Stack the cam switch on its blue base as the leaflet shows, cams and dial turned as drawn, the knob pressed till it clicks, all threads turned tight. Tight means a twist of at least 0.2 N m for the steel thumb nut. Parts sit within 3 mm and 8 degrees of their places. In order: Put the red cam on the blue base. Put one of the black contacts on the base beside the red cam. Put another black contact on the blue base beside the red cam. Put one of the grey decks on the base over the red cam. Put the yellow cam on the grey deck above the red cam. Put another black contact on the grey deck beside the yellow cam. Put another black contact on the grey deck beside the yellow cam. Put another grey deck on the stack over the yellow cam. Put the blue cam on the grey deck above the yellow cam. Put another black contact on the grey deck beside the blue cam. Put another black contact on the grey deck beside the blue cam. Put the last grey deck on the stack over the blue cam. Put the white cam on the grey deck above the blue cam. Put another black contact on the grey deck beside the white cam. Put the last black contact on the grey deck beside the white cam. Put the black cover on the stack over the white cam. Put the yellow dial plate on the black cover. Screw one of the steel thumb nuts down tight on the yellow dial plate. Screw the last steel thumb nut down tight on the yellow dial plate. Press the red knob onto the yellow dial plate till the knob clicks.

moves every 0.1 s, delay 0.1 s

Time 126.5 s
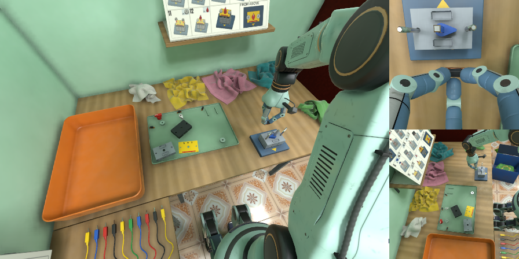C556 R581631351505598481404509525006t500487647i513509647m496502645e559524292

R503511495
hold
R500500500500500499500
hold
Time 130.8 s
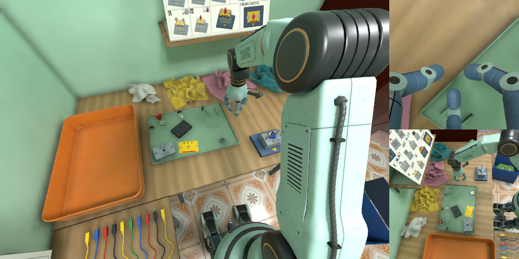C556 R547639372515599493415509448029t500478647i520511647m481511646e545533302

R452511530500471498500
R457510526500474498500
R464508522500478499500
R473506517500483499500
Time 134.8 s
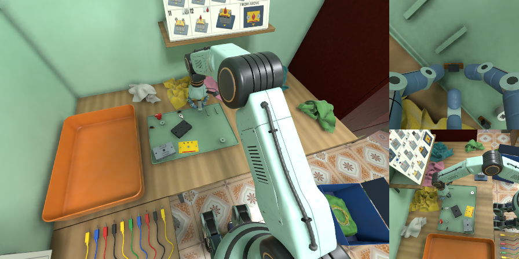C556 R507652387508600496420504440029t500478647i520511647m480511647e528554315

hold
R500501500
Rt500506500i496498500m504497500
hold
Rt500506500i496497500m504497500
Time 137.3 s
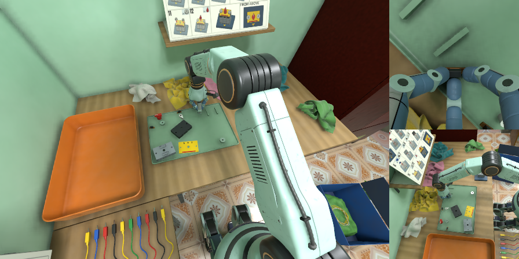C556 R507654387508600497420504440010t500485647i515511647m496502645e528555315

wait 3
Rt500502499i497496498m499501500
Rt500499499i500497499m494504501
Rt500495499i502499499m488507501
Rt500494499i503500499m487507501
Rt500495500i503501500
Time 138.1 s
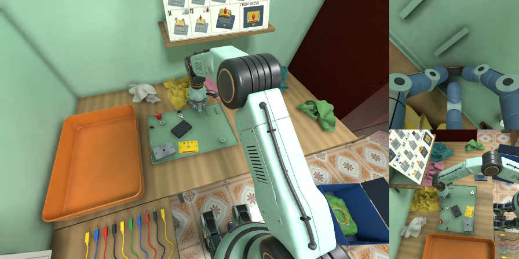C556 R507654387508600497420504440018t500482646i516510647m488507646e528555315

hold
hold
hold
Rt500505500i496497500m504498500
hold
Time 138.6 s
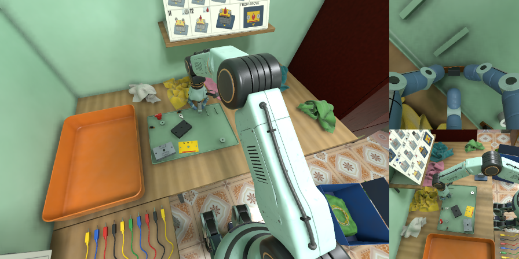C556 R507654387508600497420504440027t500478646i519511647m482511646e528555315

Rt500505500i495497500
Rt500505500i495498500m504498500
Rt500505500i495498500m504498500
Rt500499500i499500500m504498500
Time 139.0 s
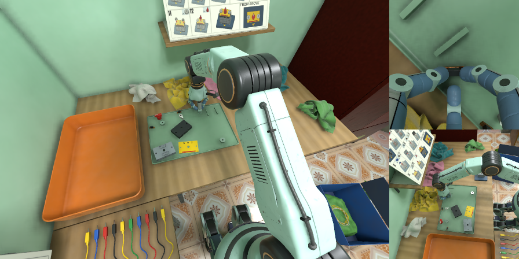C556 R507654387508600497420504440015t500484647i514508647m486508646e528555315

Rm504498500
Rm504498500
Rm504497500
Rm504497500
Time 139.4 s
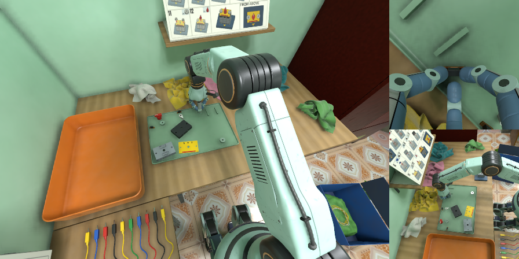C556 R507654387508600497420504440013t500483647i513508647m491506647e528555315

Rm504497500
Rt500502499i498498499m502499499
Ri497498499
Rt500503499m501500499
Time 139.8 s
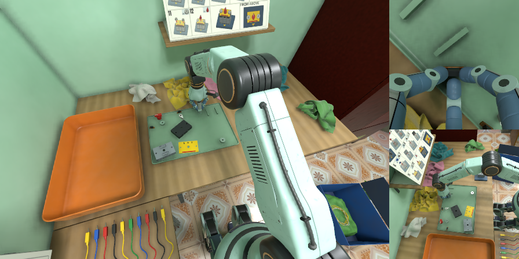C556 R507654387508600497420504440009t500483647i513508647m495503646e528555315

hold
hold
R500491500t500503499i496497498m501499499
R501482499500501500500
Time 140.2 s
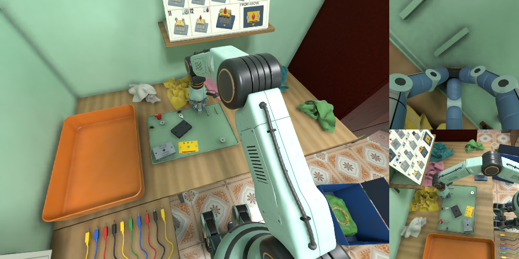C556 R507653387508600497420504440008t500484646i512508647m495503646e528555315

R506477495501509500500m501499499
R514477489503520499500i497496498
R525480481504534500500
R535483474505546501500
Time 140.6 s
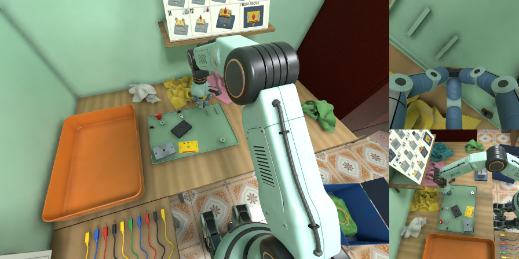C556 R512644384508600498409506459007t500484646i511508647m496502645e530547311

R539485471506551501500
R538485471506552501500
R538485471505552502500
R538485471504553503500
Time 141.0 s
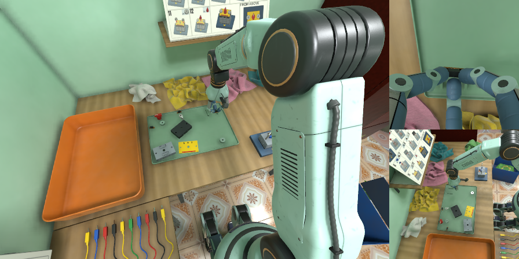C556 R528637372505600504406503535007t500484646i511508646m496502645e540531299

R539485470504554504500
R539486471504553504500
R538486471503552505500
R539485471503553505500i498495498
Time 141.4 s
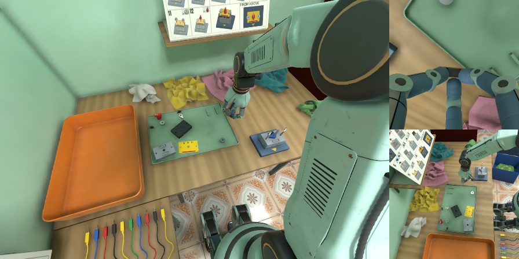C556 R545631359502600508461493592007t500484646i511508646m496502645e547519285

R538485471503553506500
R538486471503552507500
R538486471502552507500
R539485470501553508500
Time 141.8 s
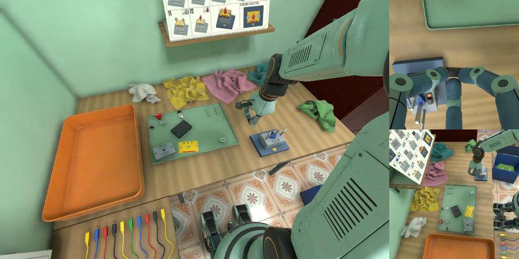C556 R562624346499599513540488591007t500484647i512507646m496502645e552512270

R539486471501552509500
R538488472501551509500
R538499471501552510500
R536512472500549510500
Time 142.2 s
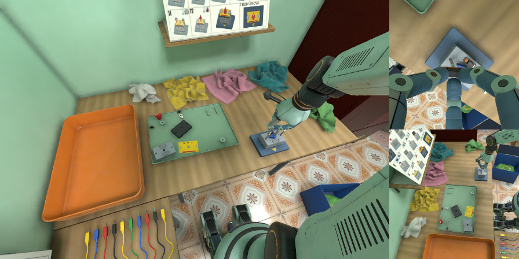C556 R579619333496598518594498533007t500484647i512507646m496502645e552508258

R529524480500539508500
R521532488500529506500
R511532496499518503500
R503525503499507501500
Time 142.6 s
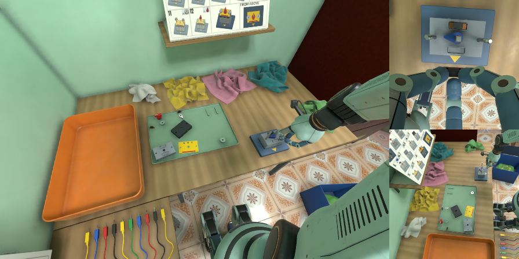C556 R591630325494598521597510480007t500484647i512507646m496502645e555509261

R499514504
hold
hold
hold
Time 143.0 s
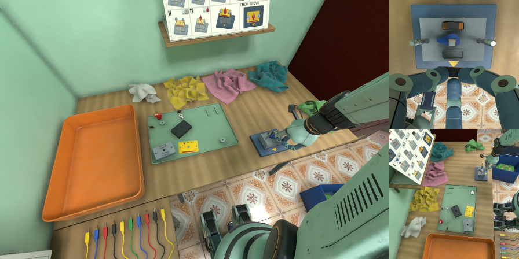C556 R591635326495598521597510477007t500484647i512507646m496502645e558511266

R499504506502497499500
R497508512503493499500
R497509510502494499500
R499508506501497499500
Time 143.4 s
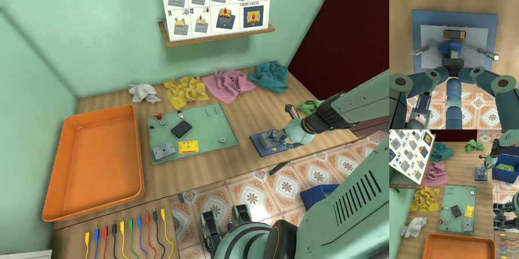C556 R590638329494597523598510483007t500484647i512507646m496502645e559511268

R499507502
R500507500
R500504500501500500500
hold
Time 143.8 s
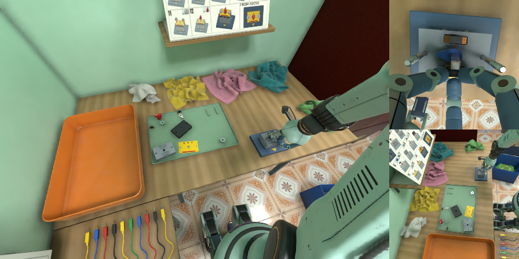C556 R590641330495597523598509485007t500484647i512507646m496502645e560513271

hold
Ri499497499
Rt500501500i500499500
Rt500499500i501500500m499501500
Rt500497500i503501500m497502500
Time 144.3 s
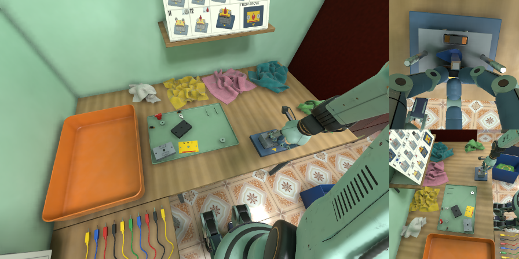C556 R590641330495597524598509485007t500483647i512508647m496502645e560513271

Rt500495500i504502500m495503501
Rt500494500i506503500m488507502
Rt500498500i504502500
Rt500501500i502501500m492505501
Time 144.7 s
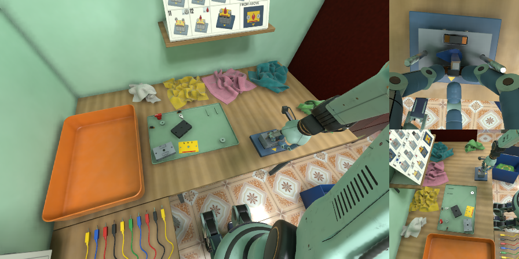C556 R590641330495597524598509485021t500478647i517510647m488507646e560513271

R500499499
R501490496m498501500
R502481493
R503478491
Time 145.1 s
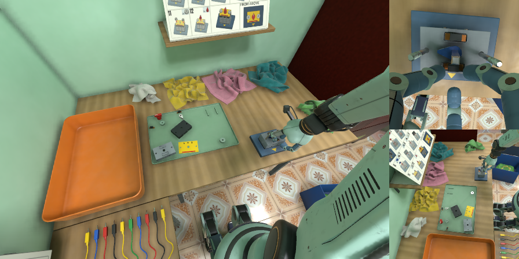C556 R590638329495597524598509485025t500479647i518511647m483510646e559512269

R503479490
R502488494
R501496498
hold
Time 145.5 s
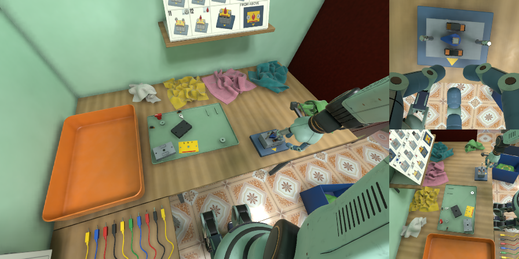C556 R591631326495597524598509485025t500479647i518511647m482510646e556509263

hold
R494493500499495499500t500494500i505503500m495503500
R486485500499488497500t500491500i508504500m492505500
R476479499499479494500i507504500
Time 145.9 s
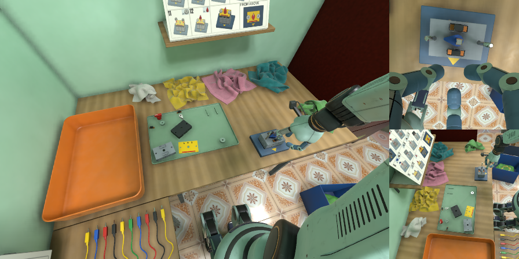C556 R589628326495597523599508490031t500476647i520512647m480511646e555509261

R467476499499471492500
R458482499498463491500
R451492499497456490500
R447502499496452489500
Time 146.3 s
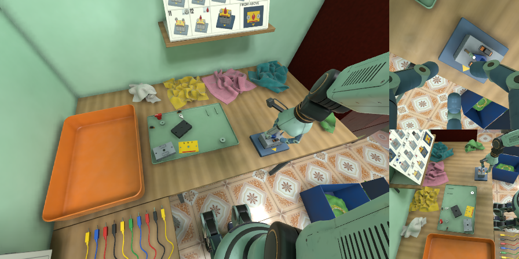C556 R573620325498598519592495538043t500470647i526515647m475515646e549507250

R446510499495452490500
R446514499494451491500
R447514499494452493500
R445514498494451494500
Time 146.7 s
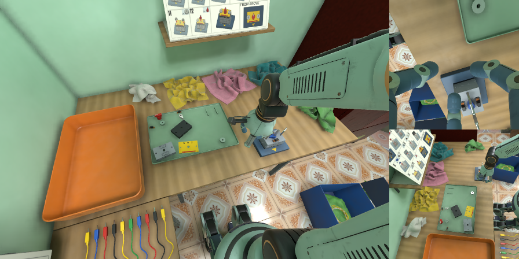C556 R550624325504599511541488590043t500470647i526515647m475515646e550507250

R445514498493451495500
R447515498492451495500
R446515499492450496500
R445515499491451497500
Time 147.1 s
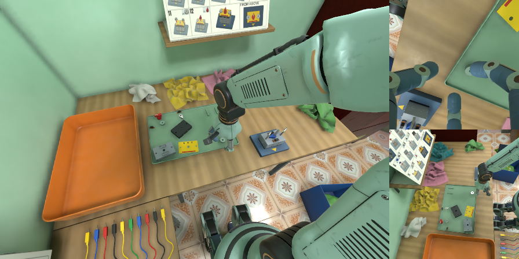C556 R526630324508600504467498594043t500470647i526515647m475515646e548509261

R446515499490452498500
R446515498489451499500
R446515498489452500500
R447515499489452501500
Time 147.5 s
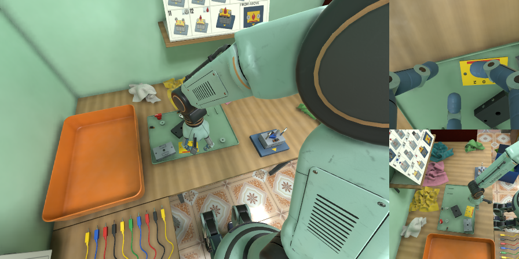C556 R502636323512599497412512547043t500470647i526515647m475515646e536515274

R447514499489453501500
R453512499490458502500
R460511499491464502500
R470509499493473502500
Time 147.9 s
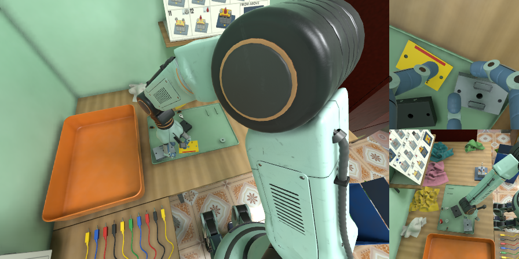C556 R481642323516598491403514479043t500470647i526515647m475515646e522524283

R481506499495483502500
R491502500497491501500
hold
R500500500
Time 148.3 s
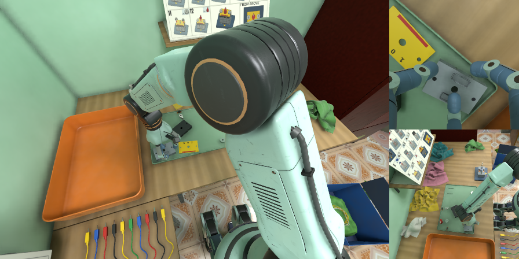C556 R473644323518598488411511456043t500470647i526515647m475515646e515530286

hold
R500501500
R499507500
R499514500
R499515500
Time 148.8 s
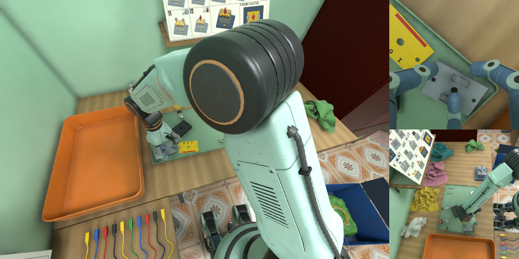C556 R473646323517598488410511457043t500470647i526515647m475515646e514530286

R500512500
R500506500
R500502500
R499501504500501500500
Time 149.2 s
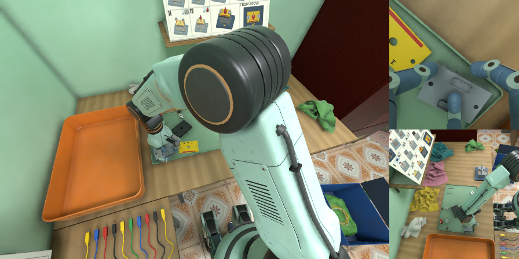C556 R473650323517598488410511457042t500470647i526515647m475514646e512532288

R498501508m498501501
R498501506500500500500
R499500502
R500493500m496501502
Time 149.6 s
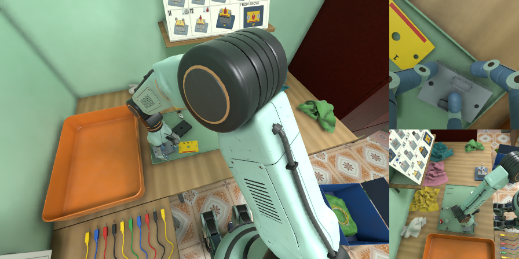C556 R472650325517598488410510457042t500470647i526515647m476514646e512533289

R500484500
R499480500m499500500
R500481500m501500499
R500489500
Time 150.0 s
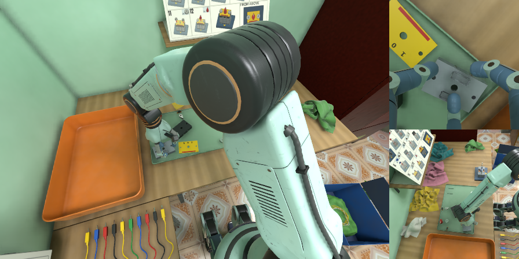C556 R472643325517598488410510457044t500470647i526515647m473515647e514531287

hold
hold
R499502503502500503500t500494500i505503500m495502500
R497503505504499505500t500482500i515509500m485508500
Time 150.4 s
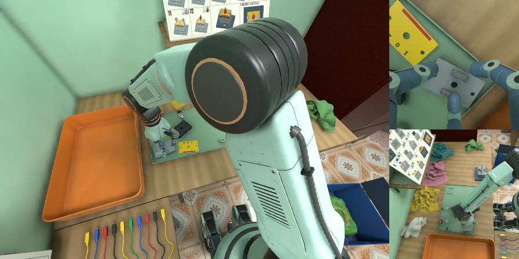C556 R472642325516598489410510457044t500470647i526515647m474515646e515530286

R496506507505499508500i515508500m485508500
R495508508506499510500
R496506507506499509500
R497504505505499506500
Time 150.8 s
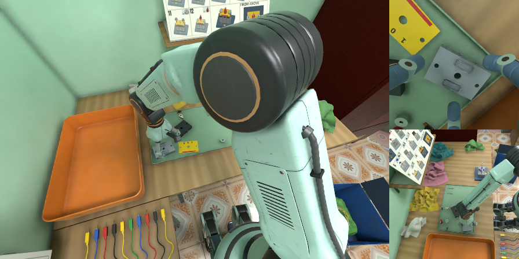C556 R470644328504600497410502457077t500453647i541523647m460523647e517528285

R498502502503500503500
R499501501
hold
hold
R500507500
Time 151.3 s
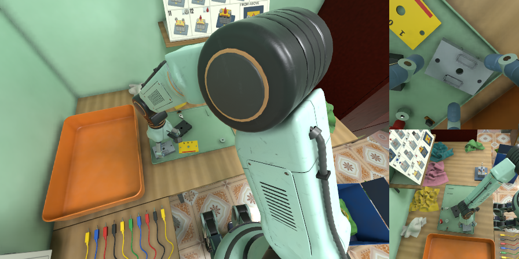C556 R469645329500600500410500457079t500453647i541523647m459524646e518527285

R500514500
R500515500
R500513500
R500512500
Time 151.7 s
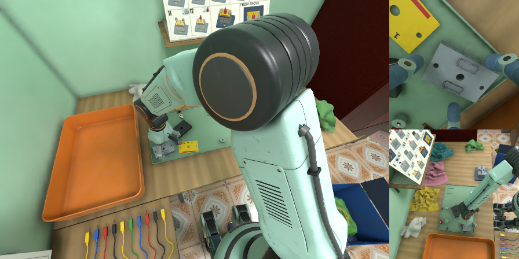C556 R469650329500600500410500456079t500453647i542523647m459524646e517529286

R500510500
R500506500
hold
hold
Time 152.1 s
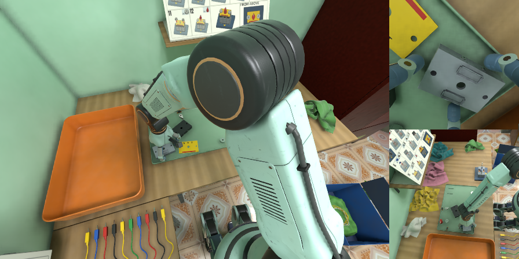C556 R469654330500600500410500456079t500453647i541523647m459524646e515531288

Rt500505500i495498500m504498500
hold
Rt500505500m504498500
Rt500506500i496497500m504498500
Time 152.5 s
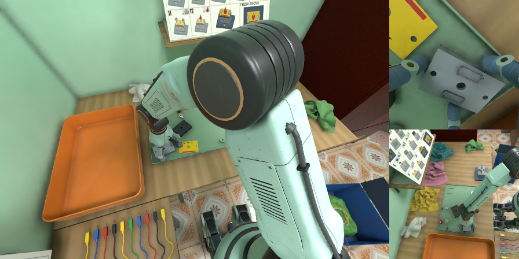C556 R469654330500600500410500456071t500457647i538522647m462522647e515531288

Ri496497500m504498500
Rt500506500i496497500m504498500
Rt500502499i498499499m502499499
Rt500505498i493497498m507496498
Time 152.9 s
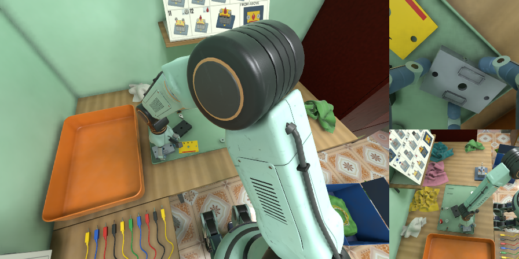C556 R469654330500600500410500457064t500462647i535520647m464521647e515531288

Rt500508497i489494497m511494497
Rt500509498i488494497m512493497
hold
hold
R500492500
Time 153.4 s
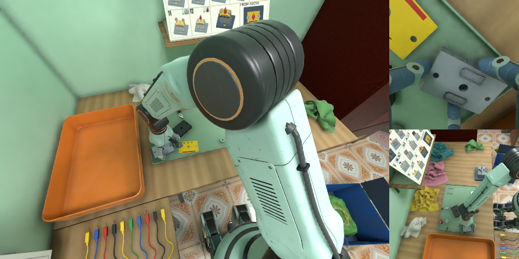C556 R469654330500600500410500456062t500463646i534519646m465520646e515531288

R501483500m512494498
R509477501
R521476502499501500500
R538479504499502500500
